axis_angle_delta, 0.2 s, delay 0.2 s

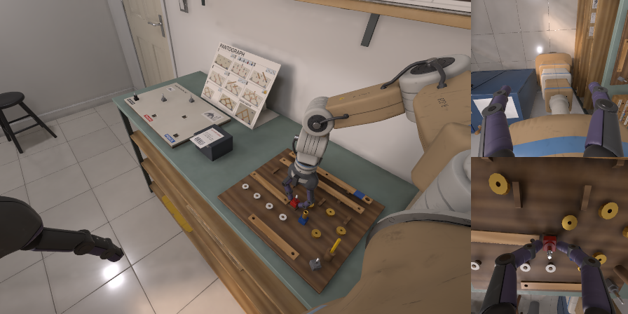R 302 -492 42, 0 0 -100, -100 -4 0, 22, tips 0 -19 146, 0 19 147. L 280 48 352, 0 0 -100, 0 -100 0, 126, tips 0 75 146, 0 -74 147. Base. Head -40 42. Camera 81 -57 634, 57 -48 -67, -64 -77 0

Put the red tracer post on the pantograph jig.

right position: 0.0 0.0 0.0; gripper: 0.3; thumb: 0.0 0.9 -0.3; index: 0.0 -1.3 -0.4
left position: 0.0 0.0 0.0
base: 0.0 0.0 0.0
head: 0.1 0.0
